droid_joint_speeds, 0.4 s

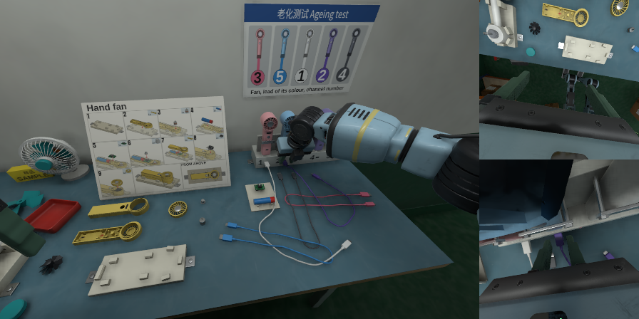R joints 123 31 -99 68 78 -64 41, 721 -233 48, 40 1 -91, 2 -100 0, 30. L joints 151 69 -88 129 117 -106 64, 357 300 235, 0 0 -100, 0 -100 0, 110. Torso joints 342. Base. Camera 222 -9 455, 78 -8 -61, -10 -99 0

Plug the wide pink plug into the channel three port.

[0.25, 0.31, -0.08, 0.62, -0.27, -0.34, 1.05, 0.73, 0.01, 0.00, 0.00, -0.01, 0.01, -0.01, 0.00, 0.00, -0.004, 0.000, 0.000, 0.000]
